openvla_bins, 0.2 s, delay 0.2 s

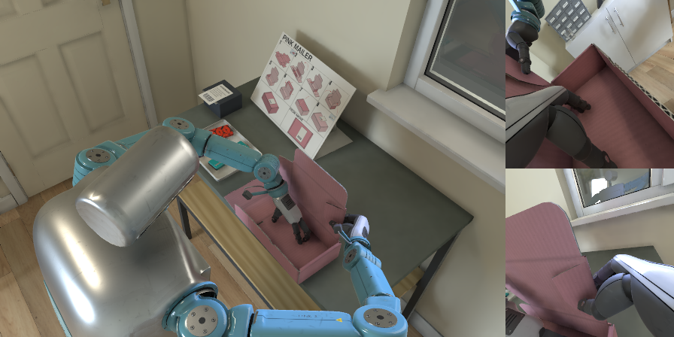R 236 147 1257, -51 -10 85, 80 -42 43, 2, tips 14 34 124, 21 50 125, 5 52 125. L 110 191 1392, 2 68 73, -72 -50 48, 96, tips 15 11 123, 21 -100 126, 3 -105 124. Base. Camera 1173, 0 -67 -74

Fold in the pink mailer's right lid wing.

127 127 128 128 125 125 0 128 129 128 128 128 129 128 128 128 126 129 127 128 125 125 255 128 128 128 128 128 128 128 128 128 128 128 128
